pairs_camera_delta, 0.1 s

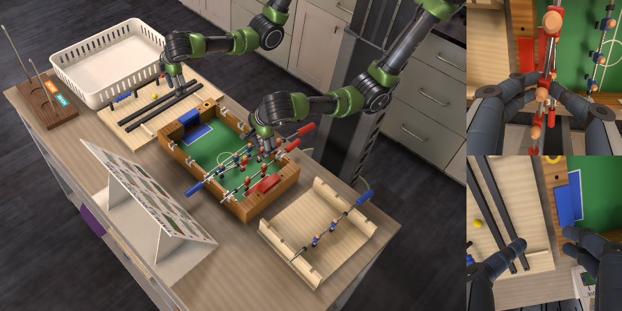R -212 -243 1464, 1 64 77, 58 62 -52, 43, tips 0 -30 145, 12 30 146, -12 29 147. L 91 -16 1277, 6 67 74, -62 -55 56, 8, tips 0 12 144, 12 -12 147, -12 -13 147. Base. Camera 2056, 1 -62 -78

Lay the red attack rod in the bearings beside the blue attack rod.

R: position x=+0 y=+0 z=+0 grip=+1 thumb thumb_x=+0 thumb_y=+1 thumb_z=+0 index index_x=+0 index_y=+0 index_z=+0 middle middle_x=+0 middle_y=+0 middle_z=+0 | L: position x=-54 y=-39 z=+39 rotation rx=+0.2 ry=-0.8 rz=-0.4 grip=-8 thumb thumb_x=+0 thumb_y=-23 thumb_z=-12 index index_x=+0 index_y=+21 index_z=-10 middle middle_x=+0 middle_y=+21 middle_z=-10 | base forward=+0 left=+0 turn_left=+0.0
